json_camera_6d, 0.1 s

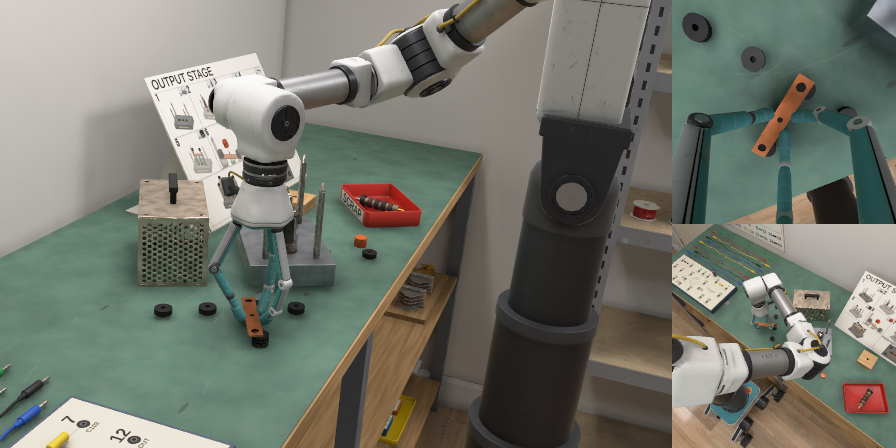R -115 130 1138, -9 93 36, 97 0 24, 20, tips 0 -20 199, 12 9 198, -12 8 198. Base. Camera 560, 9 -93 -36
{"arm": {"position": [-0.115, 0.130, 1.138], "rotation": [-0.218, -0.369, 0.904, 0.972, 0.005, 0.236], "gripper": 0.020, "thumb": [0.000, -0.020, 0.199], "index": [0.012, 0.009, 0.198], "middle": [-0.012, 0.008, 0.198]}, "base": [0.000, 0.000, 0.000]}

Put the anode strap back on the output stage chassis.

{"arm": {"position": [-0.113, 0.106, 1.129], "rotation": [-0.217, -0.369, 0.904, 0.972, 0.005, 0.236], "gripper": 0.005, "thumb": [0.000, -0.009, 0.197], "index": [0.010, 0.002, 0.196], "middle": [-0.009, 0.000, 0.196]}, "base": [0.000, 0.000, 0.000]}
